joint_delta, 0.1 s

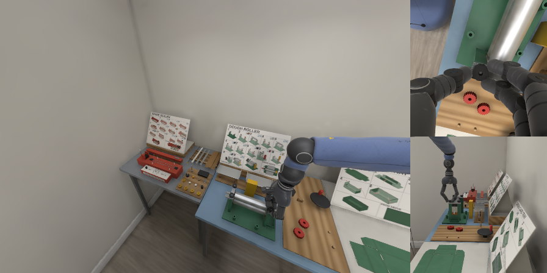R joints 100 33 -112 126 -72 -3 163, 586 -115 176, 0 0 -100, 95 30 0, 16, tips 0 -21 177, 15 22 178, -15 15 177. Torso joints 794. Base. Camera 138 30 829, 75 35 -56, 42 -91 -1

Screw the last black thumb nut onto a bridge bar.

R501498498499502501381511t500494500i500505500m500510501
